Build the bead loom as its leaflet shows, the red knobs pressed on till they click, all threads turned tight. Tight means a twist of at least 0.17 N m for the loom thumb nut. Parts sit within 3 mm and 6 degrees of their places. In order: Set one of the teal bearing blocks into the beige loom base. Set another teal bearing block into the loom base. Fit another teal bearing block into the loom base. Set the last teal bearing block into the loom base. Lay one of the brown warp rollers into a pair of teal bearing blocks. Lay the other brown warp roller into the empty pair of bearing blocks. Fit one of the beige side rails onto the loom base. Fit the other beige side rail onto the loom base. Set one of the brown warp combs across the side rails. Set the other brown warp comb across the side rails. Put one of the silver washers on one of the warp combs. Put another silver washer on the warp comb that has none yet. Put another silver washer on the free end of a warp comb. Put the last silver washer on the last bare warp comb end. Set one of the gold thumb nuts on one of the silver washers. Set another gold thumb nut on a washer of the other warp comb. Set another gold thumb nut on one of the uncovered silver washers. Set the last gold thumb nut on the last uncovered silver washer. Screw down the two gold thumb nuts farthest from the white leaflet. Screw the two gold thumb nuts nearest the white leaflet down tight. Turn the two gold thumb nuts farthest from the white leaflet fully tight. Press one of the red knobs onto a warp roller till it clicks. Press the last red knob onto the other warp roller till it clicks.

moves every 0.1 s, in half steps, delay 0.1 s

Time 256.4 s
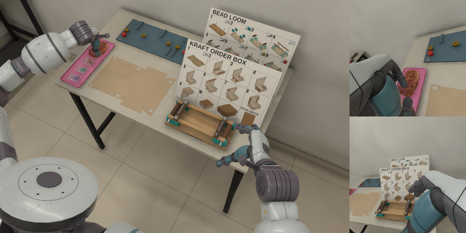C558 R532727367441571538553499585119t521486652i530630654m506630655e546723213 L389790530499600500521500402013t524466634i526419635m509446593e302748435

R494454532527522563500e485490485
R511452528527526567500e484490483
R527450524526530570500e484492483
R544448520524532575500e486492482
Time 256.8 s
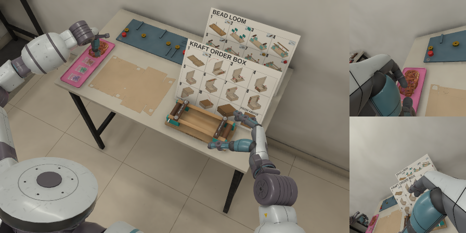C558 R529716374425532557563510577119t521486652i530630654m506630655e543721210 L389790530499600500521500402013t524466634i526419635m509446593e302748435

R562454515523536583500e488494486
R575460510523538590500e492498489
R579474504522536593500e495504491
R579486499519530596500
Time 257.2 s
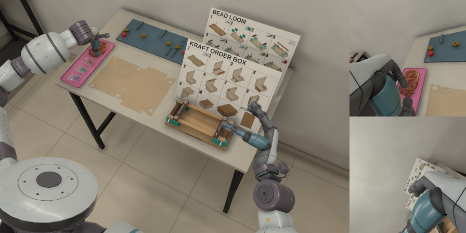C558 R539705378434487574568532566119t521486652i530630654m506630655e541720208 L389790530499600500521500402013t524466634i526419635m509446593e302748435

R577498500516526598500
R566508501516520598500
R555522505514516599500e515524512
R544534506512512600500e518530513
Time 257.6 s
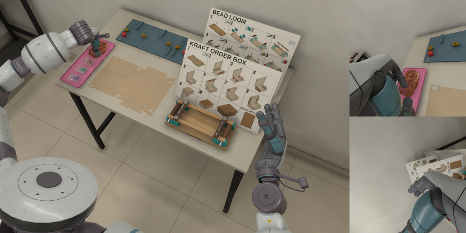C558 R557701378475445579547565560119t521486652i530630654m506630655e542723208 L389790530499600500521500402013t524466634i526419635m509446593e302748435

R539546509510512601500e519528515
R530554509509510599500e519526519
R522562507506510596500e516524514
R514566504504512593500e515520510
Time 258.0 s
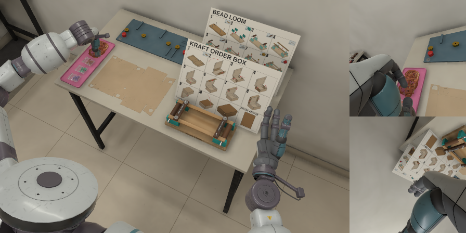C558 R570710379531440573494576565119t521486652i530630654m506630655e546729211 L389790530499600500521500402013t524466634i526419635m509446593e302748435

R506568499501512592500e511516512
R502568495499514589500e509514509
R499562489500516586500e506510506
R498558483498520582500e505508504
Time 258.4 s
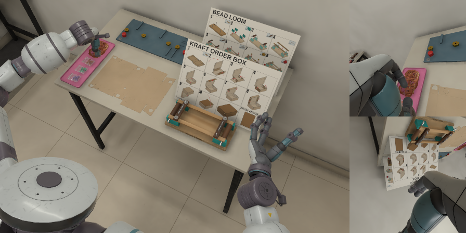C558 R573723379564467569458560568119t521486652i530630654m506630655e548733213 L389790530499600500521500402013t524466634i526419635m509446593e302748435

R499554476497522581500e501506497
R503546467495524580500e499506498
R506544460495528580500e498506496
R511540456494534578500e500510496
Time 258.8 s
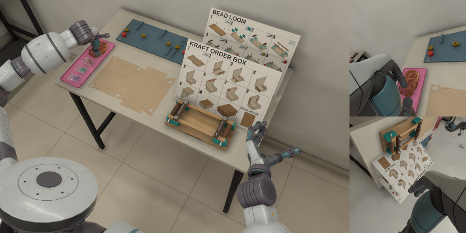C558 R574737375581511558441530575119t521486652i530630654m506630655e548734213 L389790530499600500521500402013t524466634i526419635m509446593e302748435

R515538451494538578500e498506496
R515534447493540576500e499510498
R515530447491540573500e501512497
R511524449490538566500e504514503
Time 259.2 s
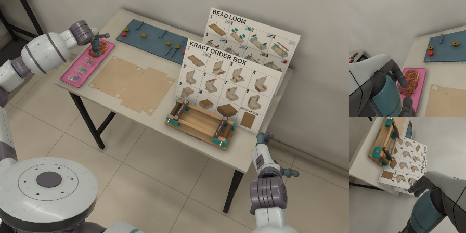C558 R576748363570562535455500589119t521486652i530630654m506630655e548735212 L389790530499600500521500402013t524466634i526419635m509446593e302748435

R509520452490536562500e504512503
R504514457491534557500e503514501
R504510460490532550500e503510501
R501506463491530543500e503512501
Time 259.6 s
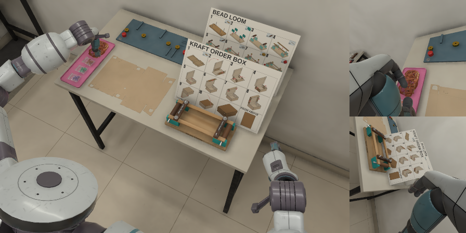C558 R576754352541590516482491598119t521486652i530630654m506630655e548738211 L389790530499600500521500402013t524466634i526419635m509446593e302748435

R499504469491526539500e504510503
R497502472493522533500e502506504
R499500476493518529500e503504505
R499500480494514523500e502504504
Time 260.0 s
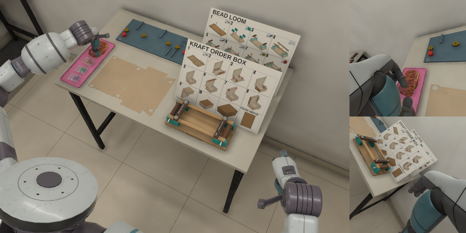C558 R575755345516599505503495600119t521486652i530630654m506630655e548739212 L389790530499600500521500402013t524466634i526419635m509446593e302748435

R499498485494512519500e504506503
R496500488496508514500
R497498495498504510500
R500500496498502505500
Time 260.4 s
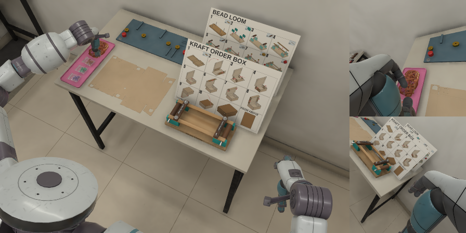C558 R574755341502600501512499599119t521486652i530630654m506630655e548740212 L389790530499600500521500402013t524466634i526419635m509446593e302748435

R500500500
hold
L500500500
hold
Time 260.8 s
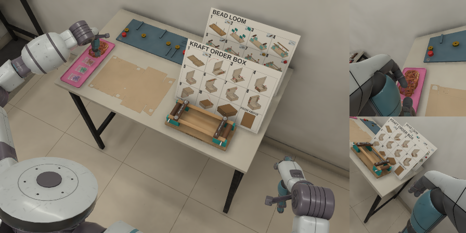C558 R574755341500600500513500599119t521486652i530630654m506630655e549740212 L389790530499600500521500402013t524466634i526419635m509446593e302748435

B504499500
B514495500
R503502501 B529491500
B544486500
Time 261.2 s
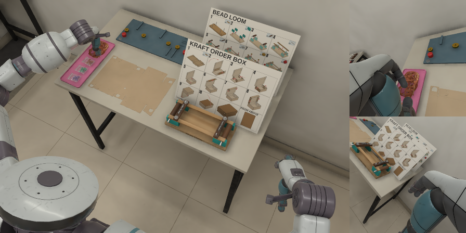C558 R575754342500600500513500599119t521486652i530630654m506630655e550740213 L390789532500600501521501402013t524466634i526419635m509446593e303748436

B553483500
B556482500
B552483500
B543486500
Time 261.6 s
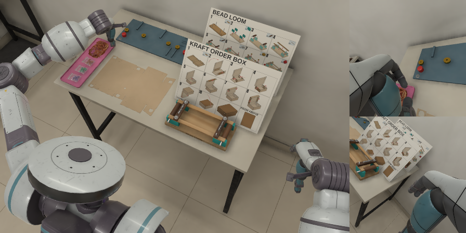C558 R592756359500600500513500599119t521486652i530630654m506630655e565740228 L408791549499600500521500402013t524466634i526419635m509446593e318748451

B530491500
B514496500
hold
hold
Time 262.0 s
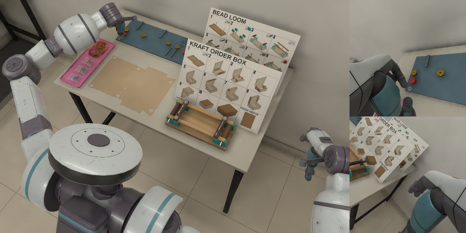C558 R601756367499600499513501599119t521486652i530630654m506630655e575740238 L416791557499600500521500402013t524466634i526419635m509446593e328748461

hold
hold
hold
hold
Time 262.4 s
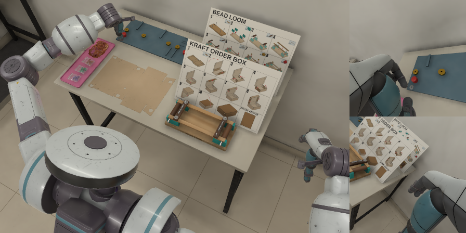C558 R600755366500600500513500599119t521486652i530630654m506630655e574740237 L415790556499600500521500402013t524466634i526419635m509446593e328748460

hold
hold
hold
hold
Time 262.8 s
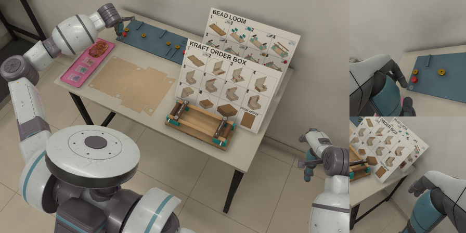C558 R600755366500600500513500599119t521486652i530630654m506630655e574740238 L415790556499600500521500402013t524466634i526419635m509446593e328748460

L495510512500498500500
L489522522500494500500
L480540540500488500500
L474552554502484499500
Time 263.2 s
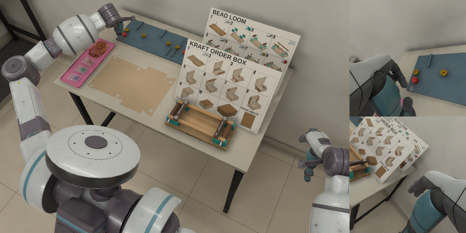C558 R600755366500600500513500599119t521486652i530630654m506630655e574740238 L413793559499600500523500403013t524466634i526419635m509446593e328749461

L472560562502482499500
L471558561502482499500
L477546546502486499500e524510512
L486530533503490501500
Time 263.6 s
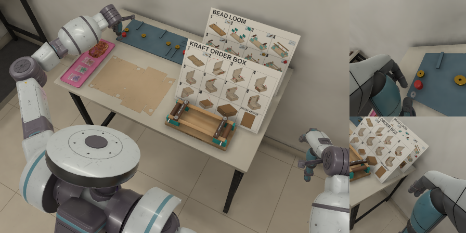C558 R600755366500600500513500599119t521486652i530630654m506630655e574740238 L408804571500600500535500406013t524466634i526419635m509446593e334753463

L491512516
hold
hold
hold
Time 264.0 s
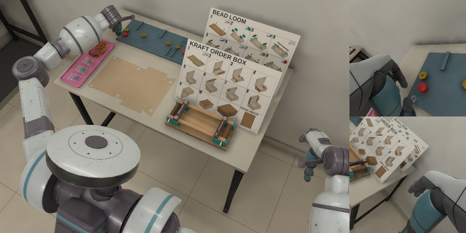C558 R600755366500600500513500599119t521486652i530630654m506630655e574741238 L406807574499600501538501407013t524466634i526419635m509446593e336754464

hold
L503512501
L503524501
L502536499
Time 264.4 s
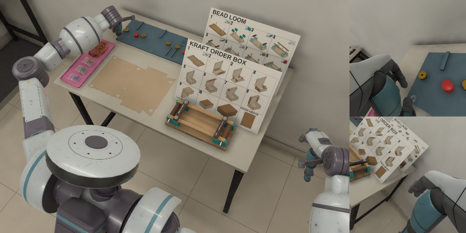C558 R600755366500600500513500599119t521486652i530630654m506630655e574740238 L406808574499600501538501407013t524466634i526419635m509446593e336754464

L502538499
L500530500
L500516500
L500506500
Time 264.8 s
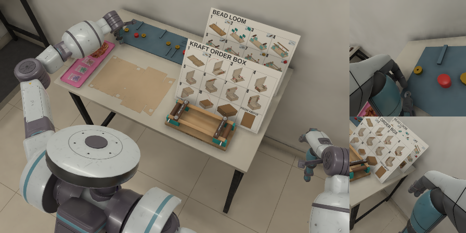C558 R600755366500600500513500599119t521486652i530630654m506630655e574741238 L406815574499600501538501407013t524466634i526419635m509446593e336757464

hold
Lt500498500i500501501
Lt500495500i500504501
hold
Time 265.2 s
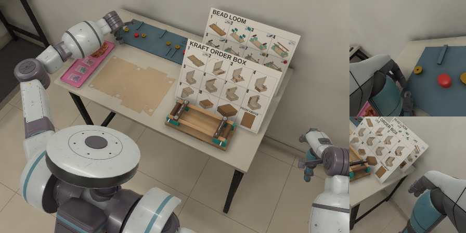C558 R600755366500600500513500599119t521486652i530630654m506630655e574740238 L406815574499600501538501407012t524465634i526419635m509446593e336757464

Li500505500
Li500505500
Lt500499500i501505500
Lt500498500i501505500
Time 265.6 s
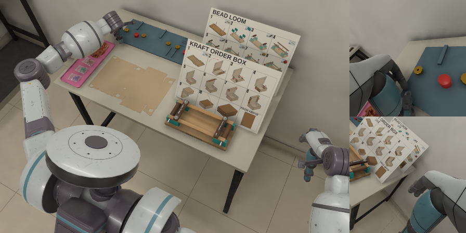C558 R600755366500600500513500599119t521486652i530630654m506630655e574741238 L406815574499600501538502407006t524461634i526423635m509446593e336757464

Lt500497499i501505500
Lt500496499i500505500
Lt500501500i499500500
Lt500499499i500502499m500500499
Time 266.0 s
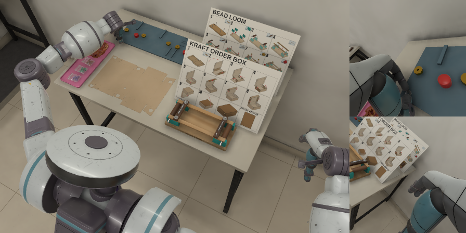C558 R600755366500600500513500599119t521486652i530630654m506630655e574741238 L406815574499600501538501407002t524459634i527428635m509446593e336757464

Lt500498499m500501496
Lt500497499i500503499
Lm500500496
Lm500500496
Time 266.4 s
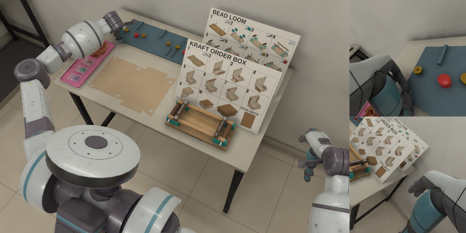C558 R600755366500600500513500599119t521486652i530630654m506630655e574741238 L406815574499600501538501407001t524459633i527428635m509446589e336757464

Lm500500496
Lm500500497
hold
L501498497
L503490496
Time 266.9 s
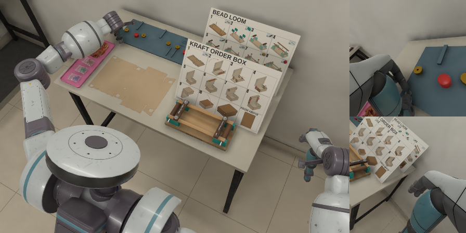C558 R600755366500600500513500599119t521486652i530630654m506630655e574741238 L406815574499600501538501407001t524459633i527428635m509446584e336757464

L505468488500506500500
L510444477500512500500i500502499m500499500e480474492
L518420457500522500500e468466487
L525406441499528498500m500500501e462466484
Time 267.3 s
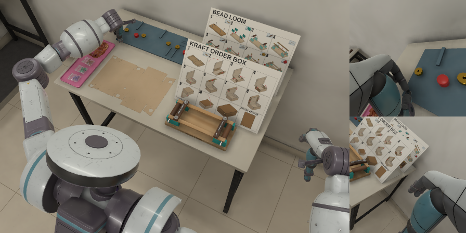C558 R600755366500600500513500599119t521486652i530630654m506630655e574740238 L408810571499600501534501406002t524459633i527428635m509446584e334755463

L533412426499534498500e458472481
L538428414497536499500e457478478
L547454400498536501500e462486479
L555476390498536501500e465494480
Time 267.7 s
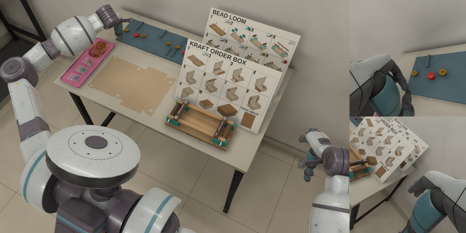C558 R600755366500600500513500599119t521486652i530630654m506630655e574740238 L414792557500600501513501401001t524459633i527428635m509446585e325749459

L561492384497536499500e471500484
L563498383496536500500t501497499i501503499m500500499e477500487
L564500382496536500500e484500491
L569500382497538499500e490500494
